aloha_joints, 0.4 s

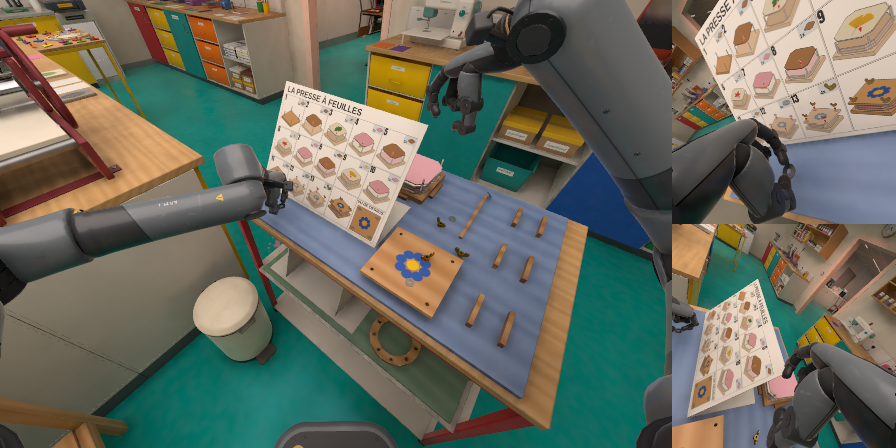R joints 56 61 -18 119 68 -101 43, 561 -199 315, 0 1 -100, 98 17 0, 25, tips 17 18 107, 27 75 109, 6 44 75, -13 40 67. L joints 59 62 -68 110 44 -60 65, 634 146 57, 2 -1 -100, -99 11 -2, 5, tips 17 -29 108, 25 -57 109, 6 -44 65, -13 -41 57. Torso joints 565. Base. Head 0 47. Camera 130 -1 520, 68 -1 -73, -1 -100 0
[1.037, 1.090, -1.195, 1.918, 0.773, -1.056, 1.133, 0.05, 0.017, -0.029, 0.108, 0.025, -0.057, 0.109, 0.006, -0.044, 0.065, -0.013, -0.041, 0.057, 0.969, 1.065, -0.315, 2.084, 1.182, -1.759, 0.756, 0.26, 0.017, 0.018, 0.107, 0.027, 0.075, 0.109, 0.006, 0.044, 0.075, -0.013, 0.040, 0.067, 0.565, 0.000, 0.000, 0.000, -0.009, 0.819]

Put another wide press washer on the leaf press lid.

[1.034, 1.099, -1.209, 2.182, 0.714, -1.173, 1.232, 0.00, 0.018, -0.039, 0.104, 0.024, -0.048, 0.104, 0.006, -0.045, 0.063, -0.013, -0.042, 0.057, 0.970, 1.065, -0.315, 2.083, 1.182, -1.760, 0.756, 0.26, 0.017, 0.018, 0.107, 0.026, 0.075, 0.109, 0.006, 0.044, 0.074, -0.013, 0.040, 0.067, 0.565, 0.000, 0.000, 0.000, -0.006, 0.819]
